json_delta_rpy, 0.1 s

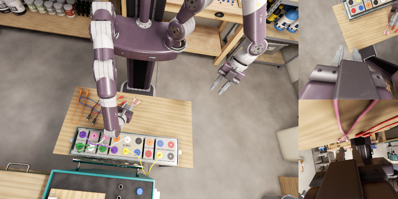R 375 -27 56, -82 24 -53, -29 -96 1, 26. L 342 383 294, 39 -22 -89, -52 -85 -1, 30. Base. Camera 706 28 873, -42 6 -90, -8 99 11

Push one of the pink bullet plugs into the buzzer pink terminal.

{"right": {"position": {"x": -2.6, "y": 1.0, "z": -0.9}}}
